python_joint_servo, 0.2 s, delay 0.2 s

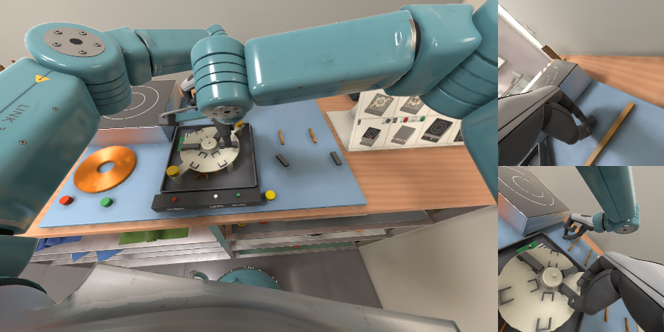R joints 115 0 -95 102 66 -84 95, 456 99 92, 0 0 -100, 98 18 0, 12, tips 15 28 124, 15 67 125, 7 42 70. L joints 107 11 -113 49 79 -99 124, 646 247 27, 0 0 -100, -1 -100 0, 2, tips 15 -36 124, 16 -59 125, 6 -45 63. Torso joints 238. Base. Camera 168 10 391, 57 7 -82, 13 -99 0
right.servo_j([2.010, 0.001, -1.659, 1.786, 1.146, -1.463, 1.659])
right.gripper.move(0.012)
right.move_thumb(0.015, 0.028, 0.124)
right.move_index(0.015, 0.067, 0.125)
right.move_middle(0.007, 0.042, 0.070)
left.servo_j([1.873, 0.200, -1.969, 0.852, 1.373, -1.734, 2.164])
left.gripper.move(0.002)
left.move_thumb(0.015, -0.036, 0.124)
left.move_index(0.016, -0.059, 0.125)
left.move_middle(0.006, -0.045, 0.063)
torso.move(0.238)
base.move(0.000, 0.000, 0.000)

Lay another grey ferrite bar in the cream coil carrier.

right.servo_j([2.024, 0.070, -1.666, 1.858, 1.178, -1.578, 1.822])
right.move_thumb(0.015, 0.027, 0.124)
right.move_index(0.015, 0.065, 0.125)
right.move_middle(0.006, 0.043, 0.073)
left.servo_j([1.878, 0.202, -1.968, 0.856, 1.374, -1.738, 2.163])
left.gripper.move(0.000)
left.move_thumb(0.016, -0.047, 0.120)
left.move_index(0.018, -0.049, 0.121)
